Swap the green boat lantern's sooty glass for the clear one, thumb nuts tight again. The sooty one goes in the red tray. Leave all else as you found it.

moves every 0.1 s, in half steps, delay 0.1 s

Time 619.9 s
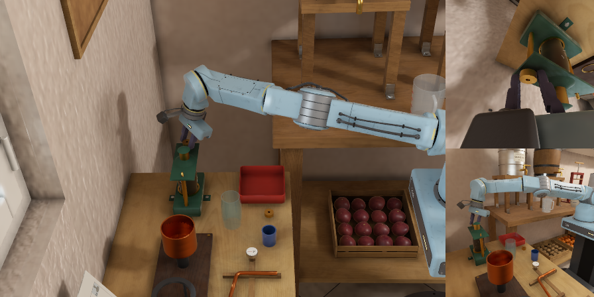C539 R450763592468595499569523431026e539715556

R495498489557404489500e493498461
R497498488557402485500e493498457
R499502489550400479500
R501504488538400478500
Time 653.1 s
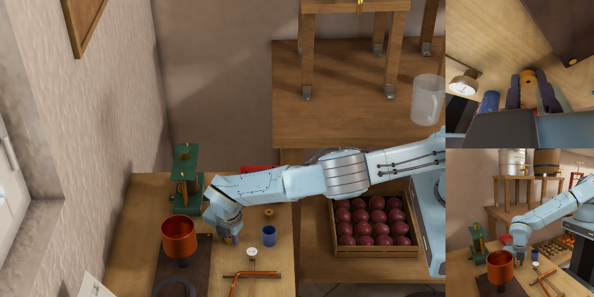C539 R484801526507599511417499555025e547714491

R502502499
hold
hold
hold
R501492497
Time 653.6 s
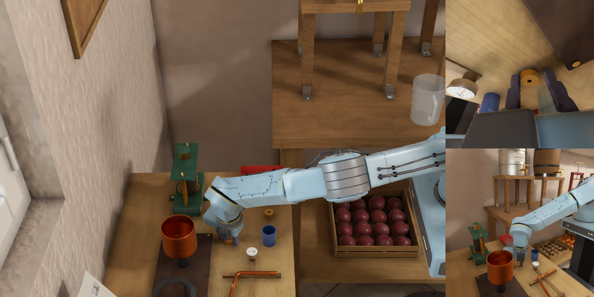C539 R484802526507599511417500555037e547715491

R505482496
R505460498
R500438500
R496416506498504501500
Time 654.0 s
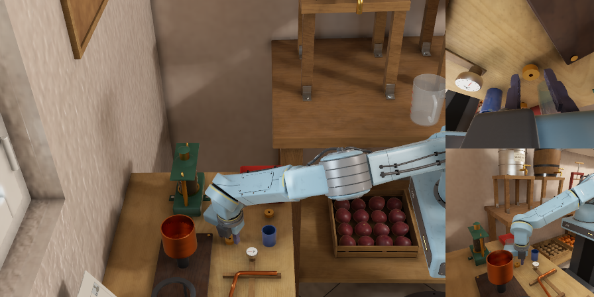C539 R485798525507599511417499555037e548711490

R491406515496512502500e509448511
R481410535495526504500
R468422554492540506511
R459434574489552509500
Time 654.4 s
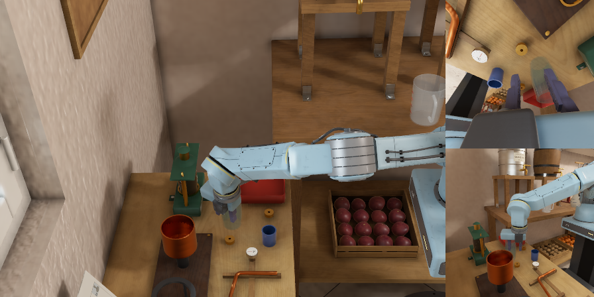C539 R483779529505600508423499563037e550701493

R454444583489558514500
R450450587490562516500
R449448589492564517500e477510570
R454454583494558516500e482514561
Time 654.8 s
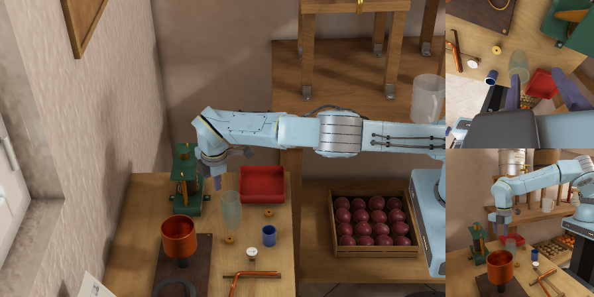C539 R473765547497600499456500590048e545698509

R460460571496550515500
R468468561499540512500
R473474547500532509500
R482484528499520507500
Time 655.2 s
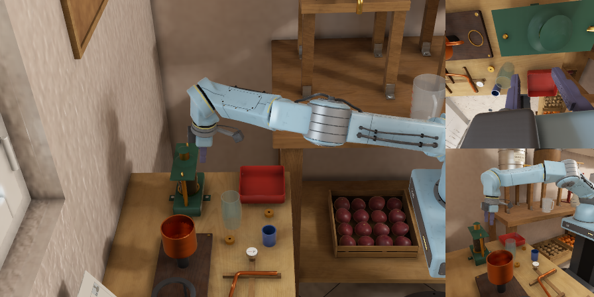C539 R465756563486599499493500600048e541700522

R490490518500512504500
R495496509501506502500
hold
R500500500
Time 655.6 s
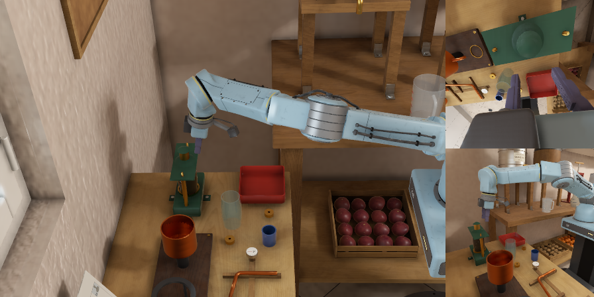C539 R462753568483599501505500600048e541701526

hold
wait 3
R491504500499500503500
R480508500501500506500
R464516503501500511500
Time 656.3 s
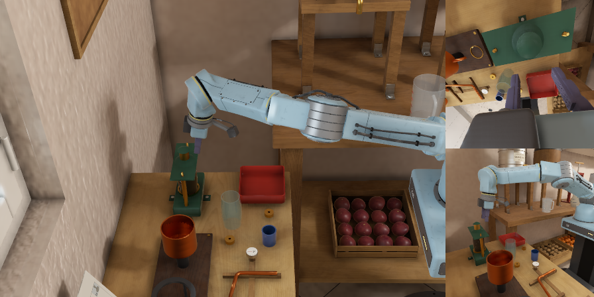C539 R461753568482598500505500600048e541702526

R452520502500500513500
R458524504501500513500
R470526501502500508500
R480522500500500504500
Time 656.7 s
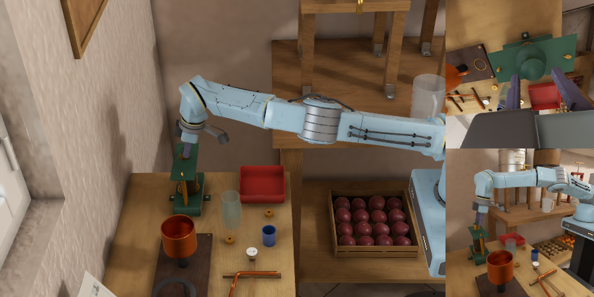C539 R453758568474597501504500600048e539707531

R490516502
R495508504
R499502507
hold
